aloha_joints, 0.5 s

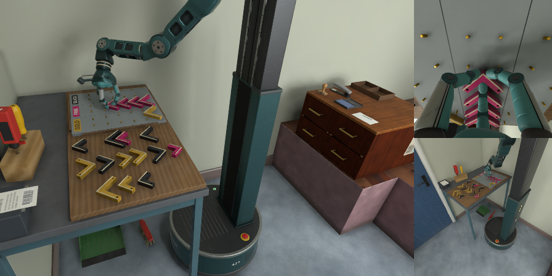R joints 40 35 53 40 -96 81, 482 -241 906, -1 3 -100, -49 -87 -2, 15, tips 0 -15 152, 13 8 151, -15 9 152. Torso joints 809. Base. Camera 559 945 1487, -37 -75 -55, -91 40 6
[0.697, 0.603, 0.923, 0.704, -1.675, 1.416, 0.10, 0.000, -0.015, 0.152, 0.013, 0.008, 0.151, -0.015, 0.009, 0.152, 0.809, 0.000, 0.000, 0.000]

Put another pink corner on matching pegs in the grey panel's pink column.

[0.698, 0.602, 0.921, 0.704, -1.673, 1.413, 0.17, 0.000, -0.019, 0.151, 0.017, 0.010, 0.151, -0.020, 0.012, 0.152, 0.809, 0.000, 0.000, 0.000]
